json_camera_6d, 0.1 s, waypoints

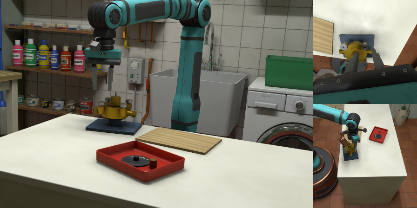R -176 -58 1217, -6 98 21, -100 -5 -6, 37. Camera 351, 6 -98 -21
{"arm": {"position": [-0.176, -0.058, 1.217], "rotation": [0.053, 0.211, -0.976, -0.997, -0.050, -0.065], "gripper": 0.037}}

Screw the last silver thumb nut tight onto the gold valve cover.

{"arm": {"position": [-0.173, -0.112, 1.205], "rotation": [0.050, 0.212, -0.976, -0.997, -0.049, -0.062], "gripper": 0.037}}
